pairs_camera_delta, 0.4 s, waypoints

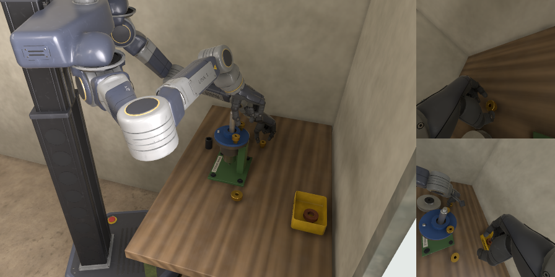R 109 -54 964, -3 81 58, 91 -22 36, 17, tips 14 24 125, 15 70 126, 7 43 74, -10 41 66, -22 40 60. L 229 2 1343, -2 81 58, -94 19 -29, 21, tips 15 -22 124, 15 -72 126, 6 -44 74, -10 -40 66, -22 -39 60. Base. Camera 821, 2 -81 -58

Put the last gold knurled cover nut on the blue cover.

R: position x=+0 y=+0 z=+0 rotation rx=+0.2 ry=+0.4 rz=-0.3 grip=-1 thumb thumb_x=+0 thumb_y=+0 thumb_z=-1 index index_x=+1 index_y=+0 index_z=+0 middle middle_x=+0 middle_y=+0 middle_z=+0 ring ring_x=+0 ring_y=+0 ring_z=+0 little little_x=+0 little_y=+0 little_z=+0 | L: position x=+0 y=+11 z=+8 rotation rx=+0.2 ry=-0.6 rz=+0.1 grip=-1 thumb thumb_x=+0 thumb_y=+0 thumb_z=+0 index index_x=+0 index_y=+1 index_z=+0 middle middle_x=+0 middle_y=+0 middle_z=+0 ring ring_x=+0 ring_y=+0 ring_z=+0 little little_x=+0 little_y=+0 little_z=+0 | base forward=+0 left=+0 turn_left=+0.0
